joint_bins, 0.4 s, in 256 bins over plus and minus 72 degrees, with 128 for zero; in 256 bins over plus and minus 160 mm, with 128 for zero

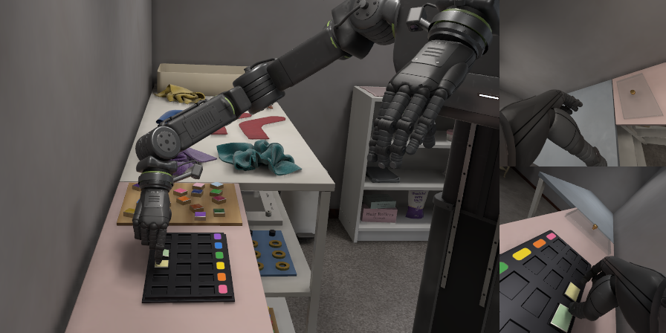R joints 19 53 -33 79 88 -51 -57, 489 -339 39, 0 0 -100, 61 79 0, 21, tips 12 17 105, 13 63 105, 5 37 54, -9 35 48, -18 34 44. L joints 133 40 -125 129 73 -63 91, 465 122 360, 0 0 -100, -100 0 0, 81, tips 13 10 103, 18 -89 104, 3 -90 105, -11 -90 102, -24 -88 86. Torso joints 798. Base. Camera 967 425 519, -64 -70 -32, -75 66 5

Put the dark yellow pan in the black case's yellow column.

115 140 140 123 143 132 121 78 128 128 128 128 128 128 128 127 132 128 127 130 128 127 130 128 128 128 128 128 128 128 255 128 128 128 128 128 128 128 128 128 128 128 128 128 128 128 128 128 128 128
